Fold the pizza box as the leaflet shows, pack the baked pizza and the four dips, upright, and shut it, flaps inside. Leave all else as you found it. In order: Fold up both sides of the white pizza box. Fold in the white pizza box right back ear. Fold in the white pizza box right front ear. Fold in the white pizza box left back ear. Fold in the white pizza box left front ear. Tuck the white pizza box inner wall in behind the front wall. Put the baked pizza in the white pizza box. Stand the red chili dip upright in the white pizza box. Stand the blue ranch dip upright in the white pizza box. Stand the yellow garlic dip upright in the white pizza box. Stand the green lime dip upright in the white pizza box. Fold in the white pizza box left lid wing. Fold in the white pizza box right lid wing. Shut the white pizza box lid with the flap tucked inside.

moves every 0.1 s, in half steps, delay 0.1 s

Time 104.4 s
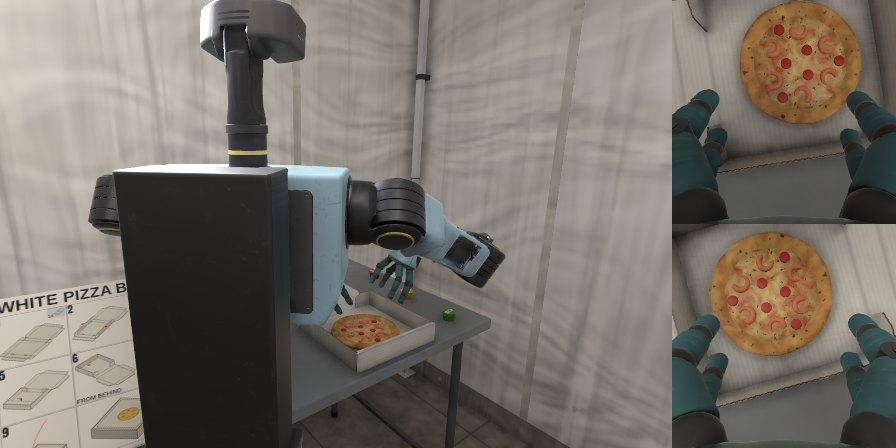C513 R536608510454587485469500595097t519443631i519557631m481557632r481443631e572563442 L498608497544587522545500411097t518555632i519443632m481442632r481558632e398561481

R411506551501540494500t500511500i500489500m500489500r500511500 L426506628496464504500t500490499i500511499m500510499r500490499
R411506551502540496500t500511500i500488500m500489500r500511500 L428506628498462504500t500489500i500511500m500511500r500489500
R411506551502540498500t500511500i500489500m500489500r500511500 L430506627498462504500t500489500i500512500m500512500r500488500
R409506551502542498500t500504500i500496500m500490500r500510500 L430506625500462502500t500494500i500506500m500511500r500489500
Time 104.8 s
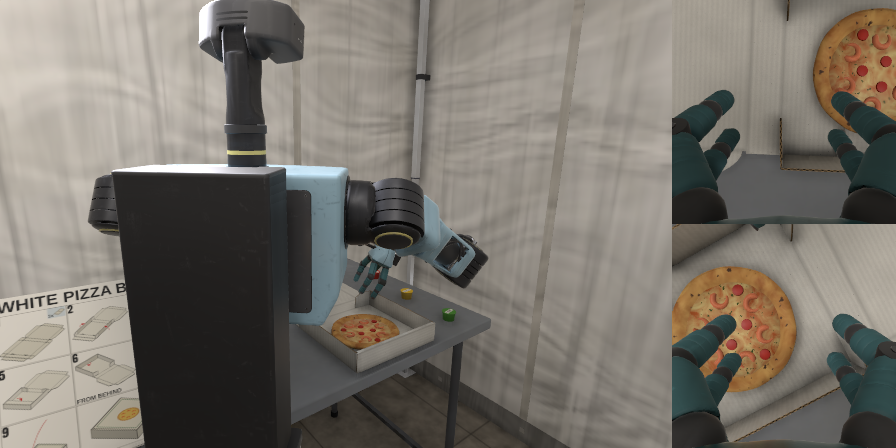C513 R521609519455589495491501600072t519456631i519545631m481546632r481455631e566566447 L486609519536589528563499422073t518544631i519454631m481454631r481547631e393559481

R409506551502542498500t500504500i500495500m500496500r500504500 L428508626500462502500t500495500i500505500m500505500r500495500e503488506
R411506551504542500500t500503500i500496500m500496500r500504500 L428508628502462502500i500505500m500504500r500495500e509486507
R411506551504542502500t500504500i500494500m500496500r500504500 L428506628502460502500t500494500i500509500m500507500r500493500e519486508
R411506551504542502500t500511499i500483498m500483498r500517498 L430506627504460500500t500499500i500503500m500502500r500498500e527488509
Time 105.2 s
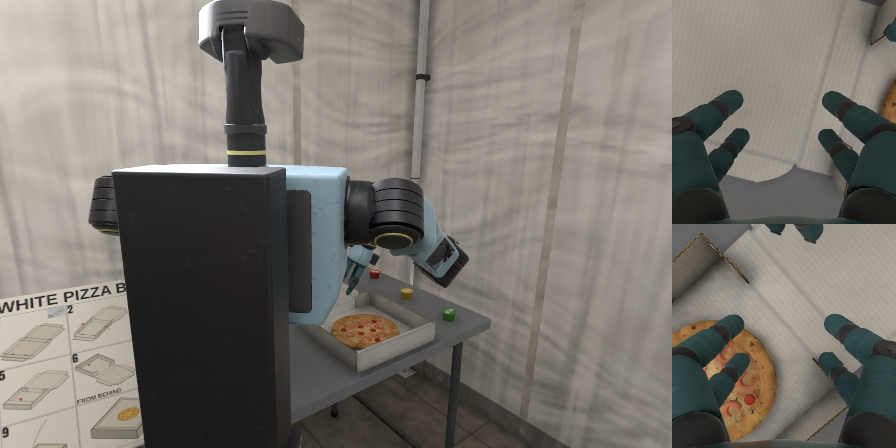C513 R507611528456590506515501599061t519462631i519539631m481539632r481461631e558568452 L474611540529589534578499437061t518537631i519461631m481461631r481539631e393557482

R411506551504542504500t500504499i500494499m500495499r500506499 L430506625504462500500
R414506549504538504500t500499500i500502500m500502500r500498500 L431508619506464499500
R439504534502528504500 L450504583504474500500
R468502517502516502500
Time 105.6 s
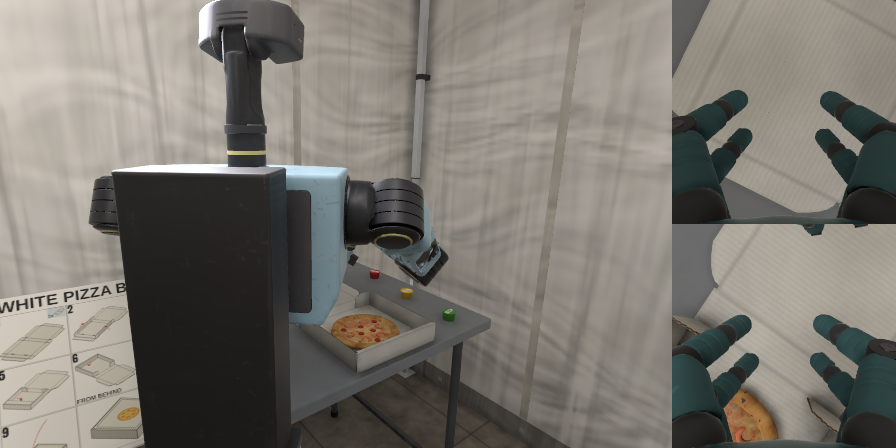C513 R493612537457589517536500593051t519466631i519533631m481533631r481467631e548569457 L463612561521589540589499455057t518536631i519464631m481463631r481537631e398555483

L491498513
Rt500499500
hold
hold
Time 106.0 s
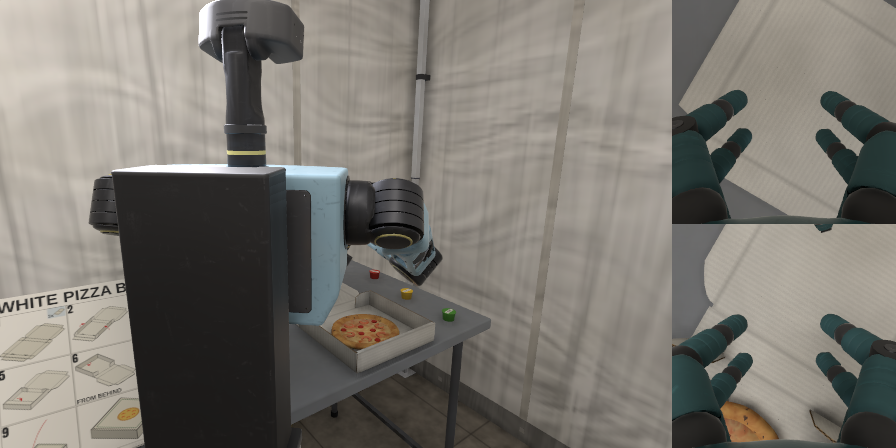C513 R490612538457588519540500591057t519463631i519537631m481537631r481463631e545569458 L461612565520589542591500459057t518537631i519463631m481463631r481537631e400555484

hold
hold
L502498498
R502498498
L502498498
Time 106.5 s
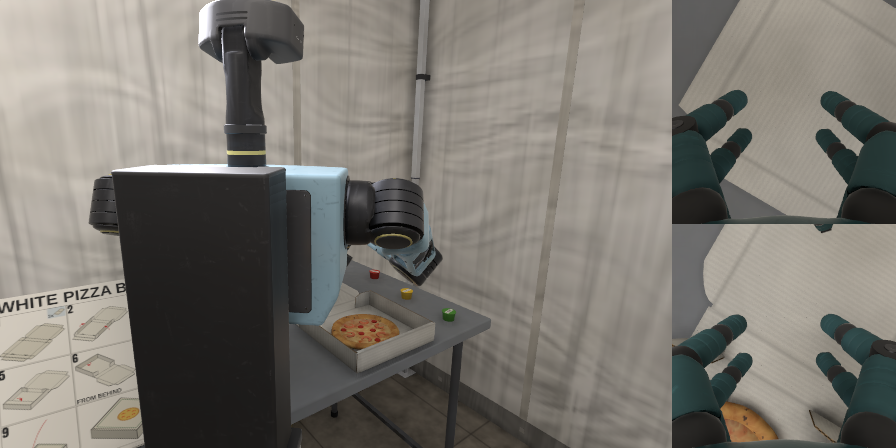C513 R490613538457588519541500591058t519463631i519537631m481537631r481463631e545569458 L461612565519589542591500459057t518537631i519463631m481463631r481537631e400555484

hold
hold
hold
B501498501
B505493503
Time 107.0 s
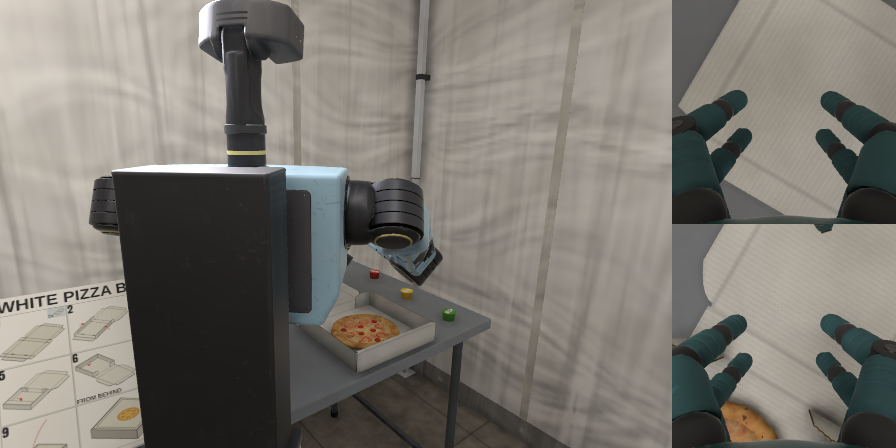C513 R490612538457588519540500591058t519463631i519537631m481537631r481463631e545569458 L461612565519589542591500459057t518537631i519463631m481463631r481537631e401555484

B512486506
B518479509
B524472511
B529466514
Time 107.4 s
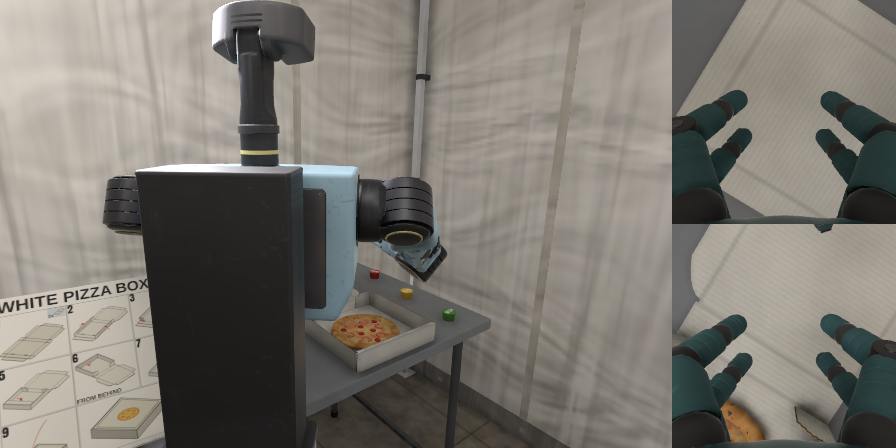C513 R494612544457588518539499592058t519463631i519537631m481537631r481463631e550569463 L465612570519588543592499461057t518537631i519463631m481463631r481537631e405555487

B533460517
B537455519
L502498496 B540452520
B543449521
